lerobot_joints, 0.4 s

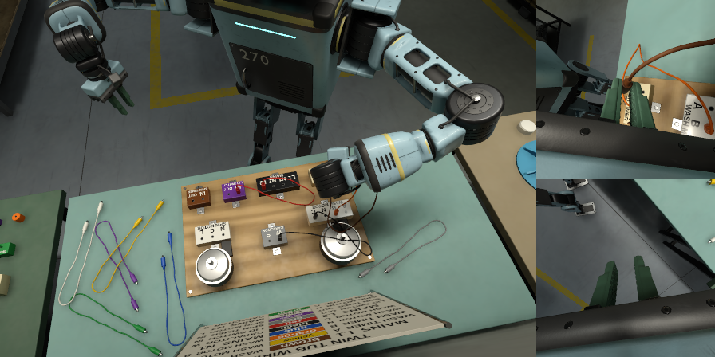R joints 116 73 -93 117 -75 91 -46, 380 -339 238, 0 15 -99, 100 1 0, 23. L joints 115 55 -118 111 124 -104 -16, 274 310 164, -71 10 -69, 67 40 -63, 12. Torso joints 502. Base. Camera 763 323 916, -42 -23 -88, -41 91 -5
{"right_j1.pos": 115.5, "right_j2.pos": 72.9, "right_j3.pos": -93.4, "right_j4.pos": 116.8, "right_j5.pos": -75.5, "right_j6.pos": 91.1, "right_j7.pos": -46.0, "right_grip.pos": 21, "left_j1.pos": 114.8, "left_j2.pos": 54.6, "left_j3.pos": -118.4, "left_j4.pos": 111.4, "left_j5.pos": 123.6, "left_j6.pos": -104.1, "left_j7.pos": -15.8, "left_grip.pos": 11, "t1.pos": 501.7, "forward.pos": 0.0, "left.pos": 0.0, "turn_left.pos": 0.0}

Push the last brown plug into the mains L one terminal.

{"right_j1.pos": 115.6, "right_j2.pos": 72.9, "right_j3.pos": -93.3, "right_j4.pos": 116.8, "right_j5.pos": -75.4, "right_j6.pos": 91.1, "right_j7.pos": -46.0, "right_grip.pos": 21, "left_j1.pos": 114.8, "left_j2.pos": 40.7, "left_j3.pos": -120.7, "left_j4.pos": 101.7, "left_j5.pos": 128.8, "left_j6.pos": -101.1, "left_j7.pos": 15.7, "left_grip.pos": 0, "t1.pos": 501.5, "forward.pos": 0.0, "left.pos": 0.0, "turn_left.pos": 0.0}
